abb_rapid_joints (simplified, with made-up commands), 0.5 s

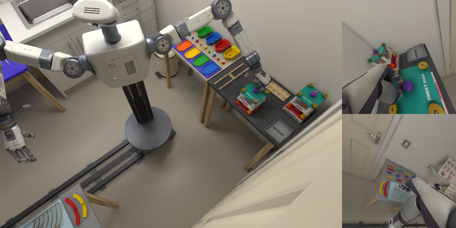R joints 41 123 -40 119 109 -46 8, 389 -492 402, 0 1 -100, 100 0 0, 96, tips 15 -12 123, 21 106 124, 4 106 125, -13 107 122, -28 104 102. L joints 30 108 -78 86 82 -12 43, 317 747 162, 1 0 -100, -75 -67 -1, 0, tips 12 -37 123, 26 -52 124, 6 -45 62, -10 -43 56, -22 -42 51. Torso joints 789. Base. Camera 891 60 1276, -46 9 -88, 30 95 -6
T_ROB_R: MoveAbsJ [41.0,123.0,-40.4,119.3,109.1,-46.2,8.1], v10, fine, tool0;
T_ROB_R: g_MoveTo 96.0;
T_ROB_R: Set_thumb [14.9,-12.0,123.1];
T_ROB_R: Set_index [21.1,105.6,124.2];
T_ROB_R: Set_middle [3.9,106.3,125.3];
T_ROB_R: Set_ring [-12.6,106.7,121.6];
T_ROB_R: Set_little [-28.1,104.4,102.2];
T_ROB_L: MoveAbsJ [30.0,107.8,-78.3,85.7,81.9,-11.7,42.6], v10, fine, tool0;
T_ROB_L: g_MoveTo 0.0;
T_ROB_L: Set_thumb [12.5,-37.2,122.6];
T_ROB_L: Set_index [25.7,-51.7,124.5];
T_ROB_L: Set_middle [6.3,-45.0,62.4];
T_ROB_L: Set_ring [-10.3,-43.4,55.8];
T_ROB_L: Set_little [-21.6,-42.1,51.2];
Set_torso [788.5];
Set_base [0.0,0.0,0.0];

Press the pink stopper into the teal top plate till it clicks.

T_ROB_R: MoveAbsJ [41.1,123.3,-40.2,119.6,109.1,-46.2,8.3], v10, fine, tool0;
T_ROB_L: MoveAbsJ [29.7,108.7,-78.1,86.0,82.7,-11.2,42.0], v20, fine, tool0;
T_ROB_L: Set_thumb [17.0,-52.2,117.7];
T_ROB_L: Set_index [19.6,-38.4,118.4];
T_ROB_L: Set_middle [6.3,-45.0,63.2];
T_ROB_L: Set_ring [-10.6,-43.2,55.9];
T_ROB_L: Set_little [-21.6,-41.7,50.9];
Set_base [0.0,0.2,0.0];
